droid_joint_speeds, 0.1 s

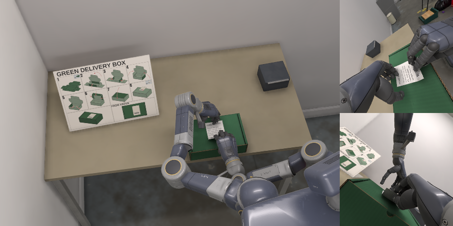R joints -39 64 -104 49 -18 -81 115, 488 290 905, 79 19 -59, 56 19 81, 0, tips 15 43 122, 21 52 126, 1 51 124, -11 42 117, -27 47 109. L joints 55 76 -83 60 103 -75 -69, 560 327 907, -1 9 -100, -36 93 9, 45, tips 15 -17 124, 21 -77 125, 4 -77 125, -12 -78 122, -28 -79 109. Torso joints 576. Base. Camera -417 431 2539, 54 3 -84, -2 -100 -5

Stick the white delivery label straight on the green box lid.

[0.11, -0.02, -0.05, 0.10, -0.10, 0.08, 0.15, 1.00, 0.000, 0.000, 0.000, 0.000, 0.000, 0.000, 0.000, 0.000, 0.000, 0.000, 0.000, 0.000, 0.000, 0.000, 0.000, 0.00, 0.00, 0.00, 0.00, 0.00, 0.00, 0.00, 0.53, 0.000, 0.000, 0.000, 0.000, 0.000, 0.000, 0.000, 0.000, 0.000, 0.000, 0.000, 0.000, 0.000, 0.000, 0.000, 0.000, 0.000, 0.000, 0.00]
